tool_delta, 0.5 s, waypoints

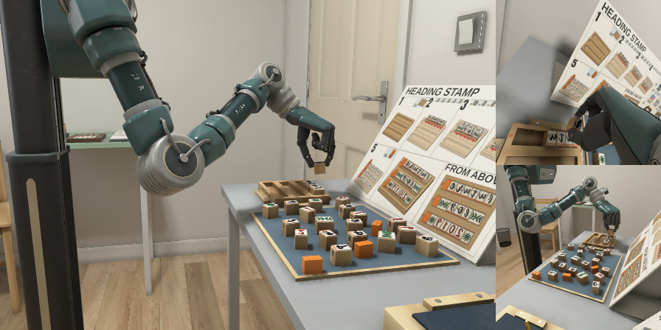R 168 173 893, 12 99 -1, 98 -12 -13, 11, tips 15 28 124, 15 63 125, 7 45 63, -10 43 56, -22 42 51. Base. Camera 263, 0 20 98, 100 0 0

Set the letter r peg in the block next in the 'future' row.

R543462511495506461489t502521493i503480493m500500500r500500500l501499501 B500500500
